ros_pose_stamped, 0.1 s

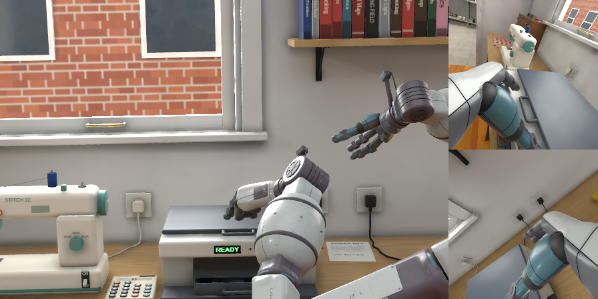R 745 -203 393, 78 42 -47, 25 -89 -37, 119, tips 21 -14 152, 30 130 154, 6 130 155. L 836 73 237, 52 -54 -67, -73 -69 0, 84, tips 21 13 152, 21 -128 153, 9 -55 93. Camera -418 1460 734, 69 -70 -17, -72 -70 -2
right_pose: {position: {x: 0.7446, y: -0.2028, z: 0.3935}, orientation: {x: -0.858, y: -0.024, z: -0.459, w: 0.231}}
right_gripper: {position: 0.1190}
right_thumb: {thumb_x: 0.0213, thumb_y: -0.0135, thumb_z: 0.1519}
right_index: {index_x: 0.0300, index_y: 0.1296, index_z: 0.1536}
right_middle: {middle_x: 0.0057, middle_y: 0.1302, middle_z: 0.1545}
left_pose: {position: {x: 0.8361, y: 0.0727, z: 0.2365}, orientation: {x: 0.838, y: -0.361, z: 0.376, w: 0.160}}
left_gripper: {position: 0.0841}
left_thumb: {thumb_x: 0.0213, thumb_y: 0.0130, thumb_z: 0.1521}
left_index: {index_x: 0.0208, index_y: -0.1284, index_z: 0.1530}
left_middle: {middle_x: 0.0090, middle_y: -0.0546, middle_z: 0.0929}

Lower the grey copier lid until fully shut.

right_pose: {position: {x: 0.7444, y: -0.2024, z: 0.3937}, orientation: {x: -0.857, y: -0.024, z: -0.459, w: 0.231}}
left_pose: {position: {x: 0.8090, y: 0.1024, z: 0.2735}, orientation: {x: 0.839, y: -0.361, z: 0.375, w: 0.161}}
left_gripper: {position: 0.0852}
left_thumb: {thumb_x: 0.0214, thumb_y: 0.0131, thumb_z: 0.1522}
left_index: {index_x: 0.0218, index_y: -0.1297, index_z: 0.1529}
left_middle: {middle_x: 0.0090, middle_y: -0.0547, middle_z: 0.0922}
